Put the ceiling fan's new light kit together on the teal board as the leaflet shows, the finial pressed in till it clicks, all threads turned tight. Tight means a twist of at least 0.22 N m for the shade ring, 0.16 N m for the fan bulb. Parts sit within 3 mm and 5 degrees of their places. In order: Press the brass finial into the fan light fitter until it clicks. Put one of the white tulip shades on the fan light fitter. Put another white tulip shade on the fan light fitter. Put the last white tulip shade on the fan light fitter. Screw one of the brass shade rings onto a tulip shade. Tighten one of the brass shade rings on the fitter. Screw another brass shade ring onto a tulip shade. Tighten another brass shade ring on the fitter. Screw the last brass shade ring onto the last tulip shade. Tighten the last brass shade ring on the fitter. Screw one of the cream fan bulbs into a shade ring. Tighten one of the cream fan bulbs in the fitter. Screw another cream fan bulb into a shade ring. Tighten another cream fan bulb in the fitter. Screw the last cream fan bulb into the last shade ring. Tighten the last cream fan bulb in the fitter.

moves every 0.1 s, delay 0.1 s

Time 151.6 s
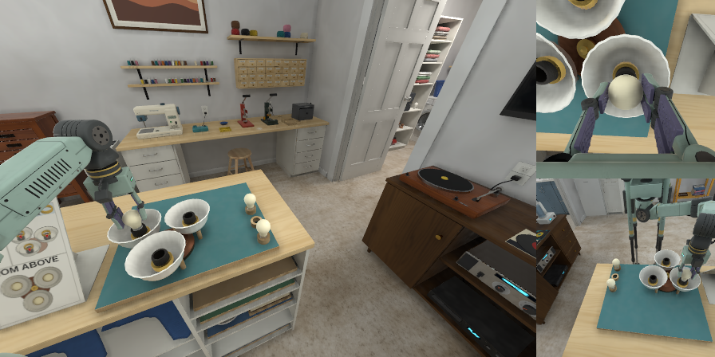C533 R400594346501600500409500458043e409558259

R500501501500500501507
hold
hold
R500499499500496500500
R500499500500477500500
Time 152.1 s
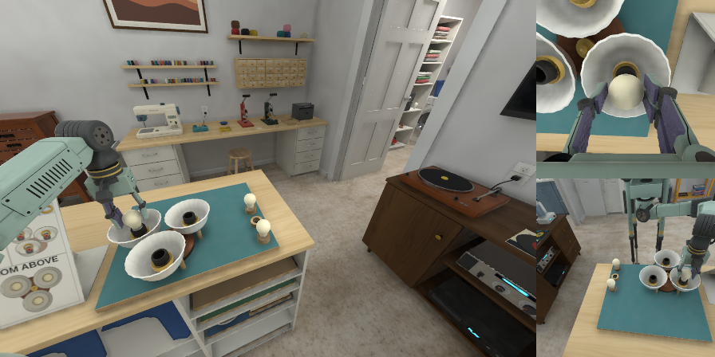C533 R400595346500600500409500458051e409558259

R500500500500456500500
R500500500500446500500
R500500500500445500500
R500500500500445500500
R500500500500445500500e504487498
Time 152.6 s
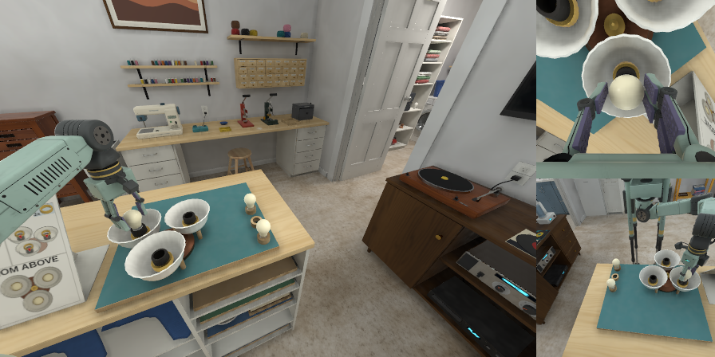C533 R400595346500600499472499404051e410554259

R500500500500444500500
R500500499500444500500
R499500500500444500500
R500499500500445500500
R500500500500445500500e501497500
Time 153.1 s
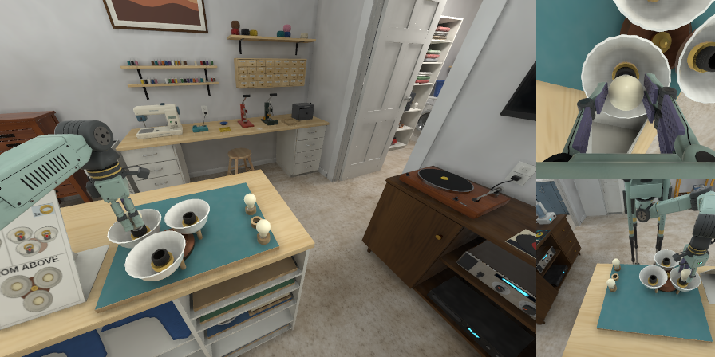C533 R400595346500600499560499420051e412548258

R500500500500445500500
R500501500500445500500e501498500
R500500500500445501500e498505500
R500500500500444500500
R500500500500444500500e500500501
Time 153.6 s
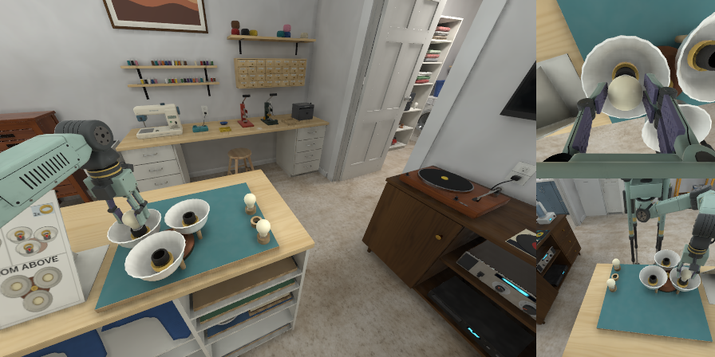C533 R400595346500600500598500521051e413547257

R500499500499444500500e500500501
R500500500499444500500
R500500500500444500500e500500500
R500500499500444501500e499502499
R500500500500446500500
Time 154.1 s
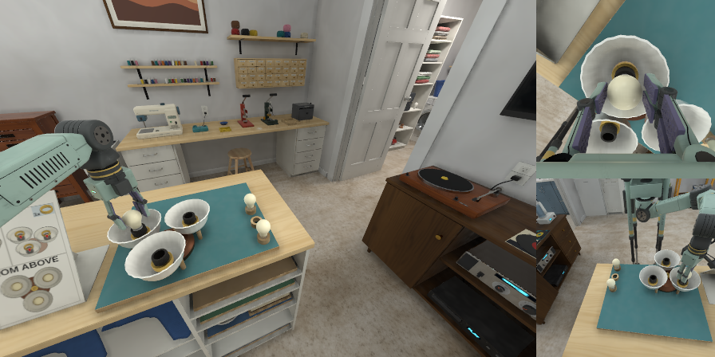C533 R400595346500600499540500592051e413547258

R500500500500449500500e499502501
R500500500500469500500
R500501500500489500500
R500500500
R500500500500500500487
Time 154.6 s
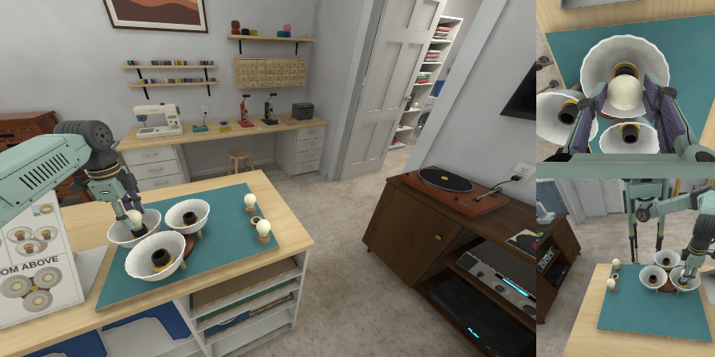C533 R400595346500600500472500596051e413547257

hold
R500500500
hold
hold
hold
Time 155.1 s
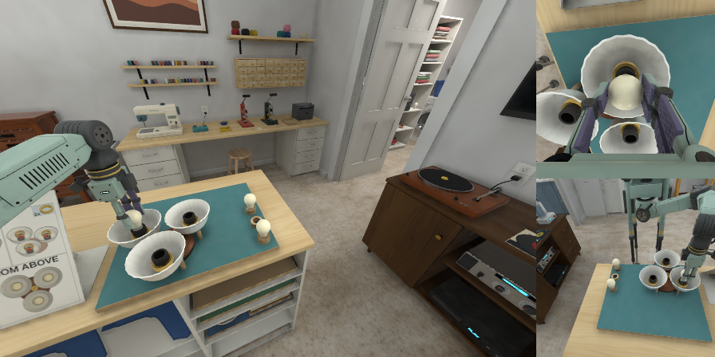C533 R400595346500600500472501596044e413547258

R500500501500504500490
R500500501500522500500
R500500501500542500500
R500500501500552500500
R500500501500554500500
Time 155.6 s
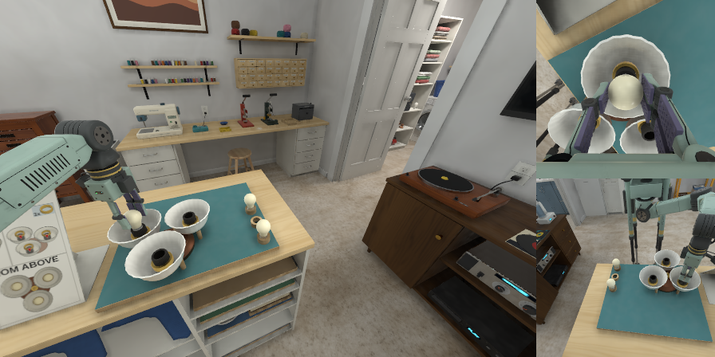C533 R400595346500600499514501599043e412549258

R500500501500554500500
R500500501500555499500
R500500501500554499500
R500500501500554499500
R500500501500554499500
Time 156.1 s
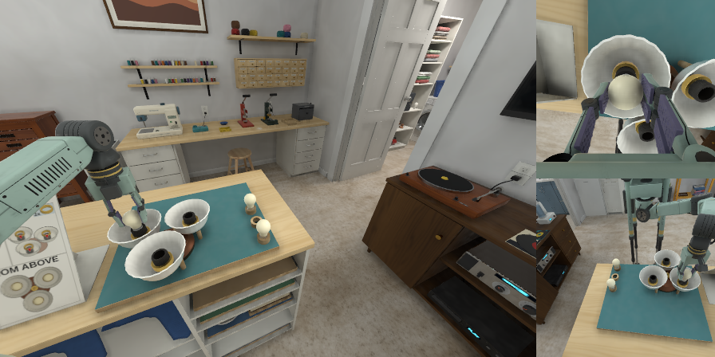C533 R400595346500600499591501542043e410554259

R500500501500554499500
R500500501500555499500e500501501
R500500501500554499500
R500500501500555499500
R500500501500554499500e500501501
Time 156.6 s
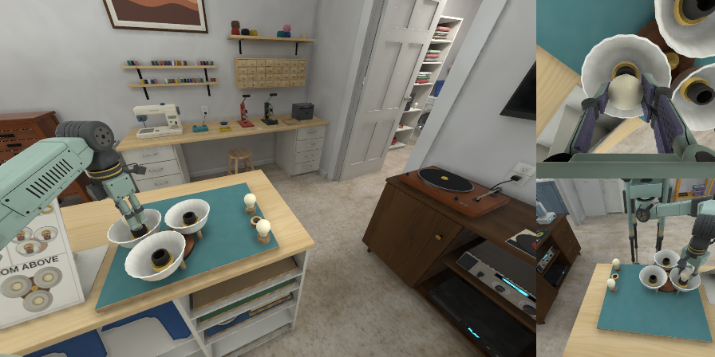C533 R400595346499600499584500446043e410557259

R500500501500554499500e502493499
R500500501500555499500
R500500501500555499500
R500500501499553499500e500503502
R500500501499553499500e502494501
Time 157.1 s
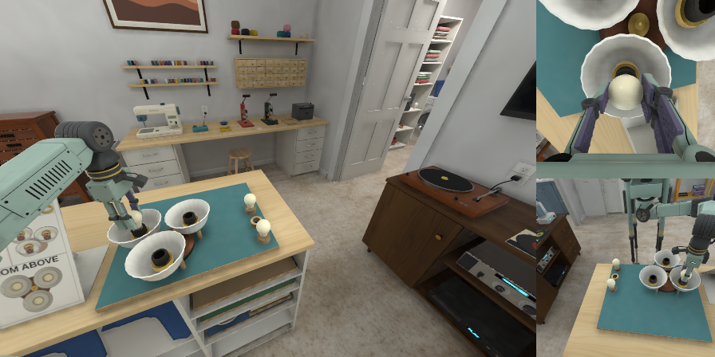C533 R400595346500600500508500400043e409558259

R500500500499553499500
R500500500499554500500
R500500500500551500500
R500500501500531500500
R500500501499511500500
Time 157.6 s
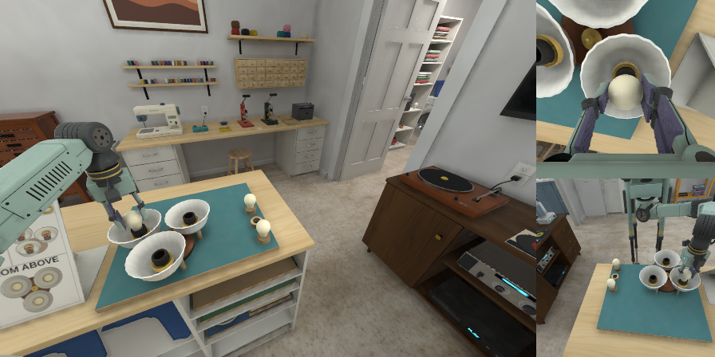C533 R400595346500600500418500442043e409559259

hold
hold
R500500500500499500510
R500500500500499500507
hold
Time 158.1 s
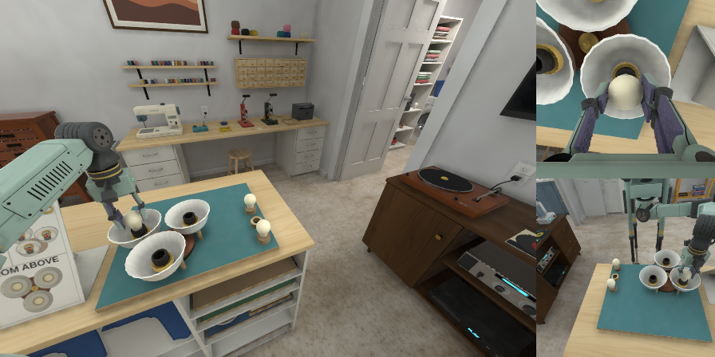C533 R400595346501600500416500446045e409559259

hold
R500500500500496500500
R500500500500477501500
R500500500500457501500
R500500500500447500500
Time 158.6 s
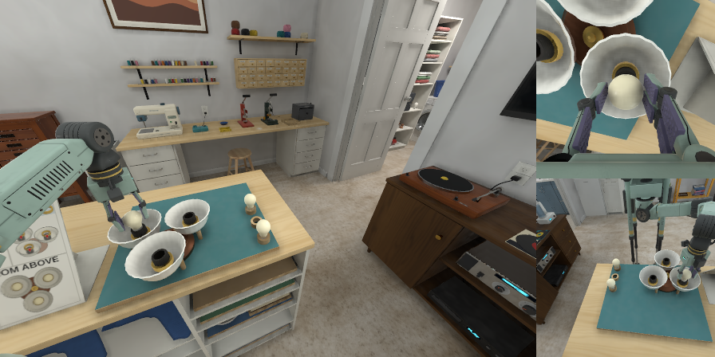C533 R400596346500600500431500427050e409559259

R500500500500445500500
R500500500500444500500
R500500500500444500500
R499499500500445500500e505486497
R500499500500446500500
